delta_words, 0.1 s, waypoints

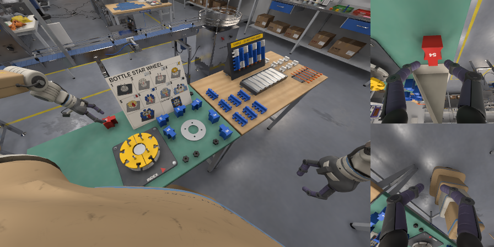R 417 470 87, 0 100 0, -15 0 -99, 34, tips 0 -25 146, 0 25 146. L -456 533 427, 35 92 20, -50 0 86, 50, tips 0 34 146, 0 -33 146. Base. Head 17 54. Camera 622, 0 81 58, 100 0 0

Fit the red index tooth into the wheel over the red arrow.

R right 0 tipleft 1 close 1t500500500i500500500 L right 1 away 1 tipaway 0t500500500i500500500 B500500500 E498500
